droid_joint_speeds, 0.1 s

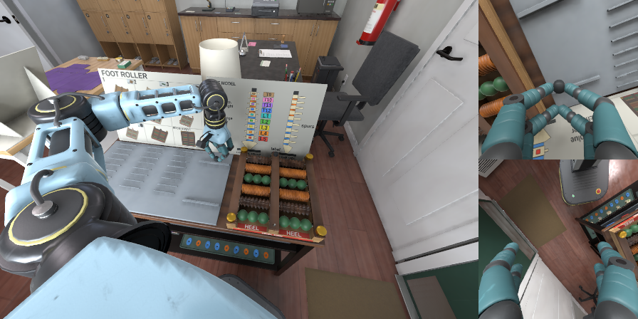R joints 122 84 -91 131 114 -110 -29, 316 -301 263, 0 0 -100, 16 99 0, 112, tips 19 -66 131, 19 66 131, -19 66 131, -19 -66 131. L joints 86 75 -88 113 -92 89 132, 427 330 104, 0 1 -100, -6 100 1, 13, tips 18 16 130, 19 -14 131, -19 -5 128, -19 7 128. Torso joints 611. Base. Head 33 49. Camera 118 43 548, 55 36 -75, 55 -84 0

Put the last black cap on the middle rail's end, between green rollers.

[0.00, 0.00, 0.00, 0.00, 0.00, 0.00, 0.00, 0.00, 0.000, 0.000, 0.000, 0.000, 0.000, 0.000, 0.000, 0.000, 0.000, 0.000, 0.000, 0.000, -0.06, -0.47, 0.04, 0.39, -0.06, 0.05, 0.13, 1.00, 0.000, 0.000, 0.000, 0.000, 0.000, 0.000, 0.000, 0.000, 0.000, 0.000, 0.000, 0.000, 0.000, 0.000, 0.000, 0.00, 0.00, 0.00]
